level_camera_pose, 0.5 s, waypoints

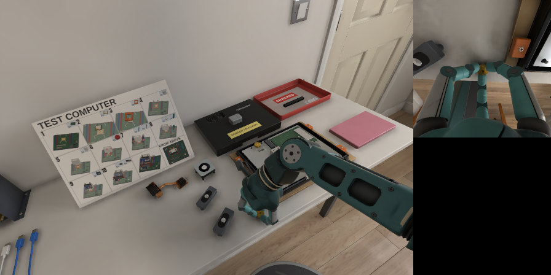R 77 544 267, 0 100 0, 100 0 -2, 14, tips 0 -15 151, 14 8 152, -13 8 152. Base. Camera 559, -9 67 74, 99 13 0
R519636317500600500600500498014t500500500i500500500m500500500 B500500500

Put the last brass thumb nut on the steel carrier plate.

R519633317500600500600500498000t500520488i472484480m527484480
